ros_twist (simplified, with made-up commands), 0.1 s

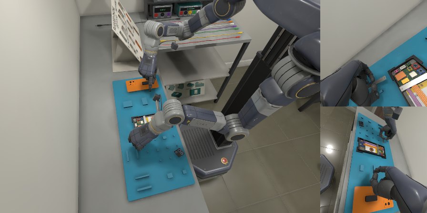R 413 -156 875, -9 -17 -98, 49 85 -19, 0, tips 33 78 94, 28 109 121, 5 40 64, -10 37 59, -22 38 55. L 526 149 832, 1 0 -100, -100 -4 -1, 0, tips 17 -35 106, 19 -56 108, 7 -44 70, -9 -41 62, -21 -40 56. Base. Camera 553 447 1518, -18 -55 -82, -97 24 5

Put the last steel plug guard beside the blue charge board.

right_twist: {linear: {x: 0.000, y: 0.000, z: 0.000}, angular: {x: 0.00, y: 0.00, z: 0.00}}
right_gripper: {position: 0.000}
right_thumb: {thumb_x: 0.000, thumb_y: 0.000, thumb_z: 0.000}
right_index: {index_x: 0.000, index_y: 0.000, index_z: 0.000}
right_middle: {middle_x: 0.000, middle_y: 0.000, middle_z: 0.000}
right_ring: {ring_x: 0.000, ring_y: 0.000, ring_z: 0.000}
right_little: {little_x: 0.000, little_y: 0.000, little_z: 0.000}
left_twist: {linear: {x: -0.169, y: -0.122, z: 0.001}, angular: {x: 0.00, y: 0.00, z: 0.00}}
left_gripper: {position: 0.000}
left_thumb: {thumb_x: 0.000, thumb_y: 0.000, thumb_z: 0.000}
left_index: {index_x: 0.000, index_y: 0.000, index_z: 0.000}
left_middle: {middle_x: 0.000, middle_y: 0.000, middle_z: 0.000}
left_ring: {ring_x: 0.000, ring_y: 0.000, ring_z: 0.000}
left_little: {little_x: 0.000, little_y: 0.000, little_z: 0.000}
cmd_vel: {linear: {x: 0.000, y: 0.000}, angular: {z: 0.00}}
